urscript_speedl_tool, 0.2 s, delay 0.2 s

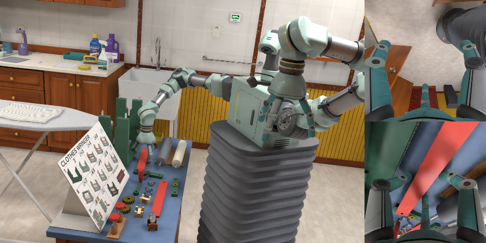R -123 822 1626, 1 100 -5, 100 -1 0, 64, tips 0 -40 147, 35 20 147, -35 20 147. L 283 312 847, 0 100 0, -37 0 93, 142, tips 0 82 147, 71 -41 147, -71 -41 147. Base. Camera 840, 3 35 94, 100 -9 0

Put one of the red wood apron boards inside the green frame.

speedl(in_tool([0.000, 0.000, 0.000, 0.00, 0.00, 0.00]), a=5) # right
rq_move(198) # right
set_thumb([0.000, -0.013, -0.007]) # right
set_index([0.013, 0.006, -0.004]) # right
set_middle([-0.010, 0.006, -0.004]) # right
speedl(in_tool([0.000, 0.000, 0.000, 0.00, 0.00, 0.00]), a=5) # left
rq_move(0) # left
set_thumb([0.000, 0.000, 0.000]) # left
set_index([0.000, 0.000, 0.000]) # left
set_middle([0.000, 0.000, 0.000]) # left
set_base([0.000, 0.000, 0.00])
